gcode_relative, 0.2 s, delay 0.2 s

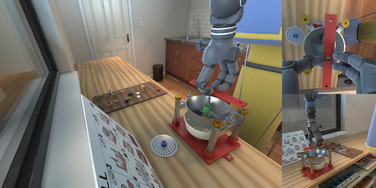R 602 42 219, -11 2 -99, -99 12 11, 18, tips 0 -23 159, 15 18 160, -15 18 160. Base. Camera 1030 261 455, -44 -75 -49, -84 54 -6

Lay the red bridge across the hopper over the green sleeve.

G91 G1 X-0.7 Y0.7 Z-1.4 A0.0 B0.0 C0.0 S3.3
